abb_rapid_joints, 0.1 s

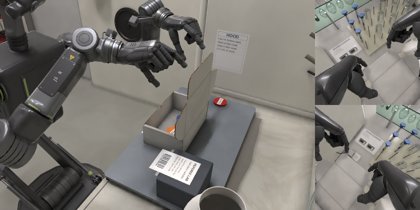R joints 102 19 -58 96 33 -72 51, 621 16 1197, 64 22 -74, 70 24 67, 55, tips 15 -1 124, 15 94 126, 6 44 74, -10 40 66, -21 39 60. L joints 83 32 -25 100 46 -74 20, 625 170 1198, 63 -25 -74, -69 26 -67, 54, tips 15 0 124, 15 -94 126, 6 -43 74, -10 -40 66, -21 -39 59. Torso joints 204. Base. Camera 879 -537 1542, -38 71 -59, 89 46 -1
T_ROB_R: MoveAbsJ [101.6,19.0,-58.5,95.8,33.2,-72.4,51.1], vmax, fine, tool0;
T_ROB_R: g_MoveTo 55.0;
T_ROB_R: Set_thumb [15.1,-0.9,124.5];
T_ROB_R: Set_index [14.8,94.5,125.7];
T_ROB_R: Set_middle [6.2,43.8,74.4];
T_ROB_R: Set_ring [-9.8,39.8,66.0];
T_ROB_R: Set_little [-21.4,38.6,59.7];
T_ROB_L: MoveAbsJ [82.6,31.7,-25.4,100.5,46.0,-73.7,19.6], vmax, fine, tool0;
T_ROB_L: g_MoveTo 54.1;
T_ROB_L: Set_thumb [15.2,0.5,124.5];
T_ROB_L: Set_index [15.1,-93.9,125.8];
T_ROB_L: Set_middle [6.2,-43.3,73.8];
T_ROB_L: Set_ring [-9.9,-40.2,65.7];
T_ROB_L: Set_little [-21.0,-38.9,59.3];
Set_torso [203.6];
Set_base [0.0,0.0,0.0];

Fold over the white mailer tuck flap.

T_ROB_R: MoveAbsJ [101.2,18.4,-58.7,93.3,33.0,-70.5,50.1], vmax, fine, tool0;
T_ROB_R: g_MoveTo 55.1;
T_ROB_R: Set_thumb [14.7,-1.0,124.4];
T_ROB_R: Set_index [14.8,94.7,125.7];
T_ROB_R: Set_middle [6.2,43.9,73.8];
T_ROB_R: Set_ring [-9.9,40.5,65.1];
T_ROB_R: Set_little [-21.2,38.7,59.8];
T_ROB_L: MoveAbsJ [82.9,30.7,-26.1,97.9,45.6,-72.2,18.5], vmax, fine, tool0;
T_ROB_L: Set_thumb [15.3,0.8,124.4];
T_ROB_L: Set_index [15.2,-94.1,125.8];
T_ROB_L: Set_middle [6.2,-43.6,73.5];
T_ROB_L: Set_little [-21.3,-39.6,58.6];
Set_base [-0.1,0.1,0.0];
